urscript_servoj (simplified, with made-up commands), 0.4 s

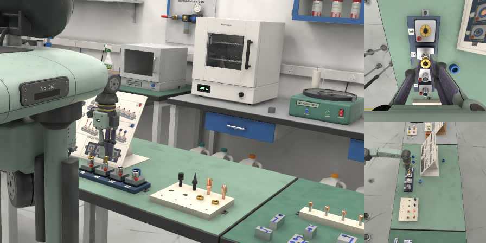R joints -52 108 92 74 72 93 -99, 810 144 98, 0 0 -100, 97 -23 0, 21. Torso joints 607. Base. Camera -605 -614 584, 92 31 -22, 34 -94 7
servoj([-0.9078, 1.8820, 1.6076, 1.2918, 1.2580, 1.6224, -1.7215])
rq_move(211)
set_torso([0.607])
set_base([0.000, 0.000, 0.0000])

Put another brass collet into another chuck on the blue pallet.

servoj([-0.9107, 1.8598, 1.5983, 1.3013, 1.2813, 1.6219, -1.7294])
rq_move(229)
set_torso([0.606])
set_base([0.000, 0.000, 0.0001])
